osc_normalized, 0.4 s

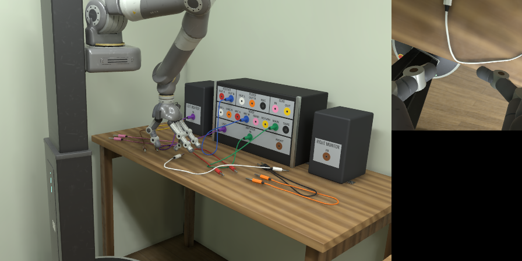R 269 -66 87, 2 -2 -100, 54 -84 3, 63, tips 0 -44 169, 30 125 157, 0 42 171, -30 125 157. Camera -419 -1528 599, 47 84 -27, 88 -48 3

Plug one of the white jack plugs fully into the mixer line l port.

[0.230, 0.209, -0.033, -0.038, -0.057, -0.077, 0.53, 0.000, 0.080, -0.069, 0.000, 0.000, 0.000, 0.000, -0.093, -0.067, 0.000, 0.000, 0.000]
